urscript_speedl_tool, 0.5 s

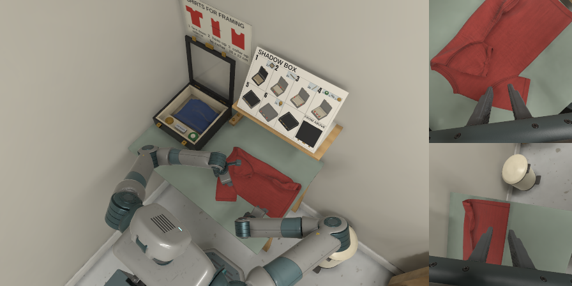R 102 1465 432, 36 82 44, -52 57 -64, 38. L -55 1487 623, 15 99 5, 25 1 -97, 36. Base. Camera 1565, -8 87 49, 100 9 0

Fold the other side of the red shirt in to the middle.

speedl(in_tool([0.000, 0.000, 0.000, 0.00, 0.00, 0.00]), a=5) # right
rq_move(180) # right
speedl(in_tool([-0.039, 0.036, 0.006, -0.08, -0.06, 0.69]), a=5) # left
rq_move(169) # left
set_base([0.000, 0.000, 0.000])
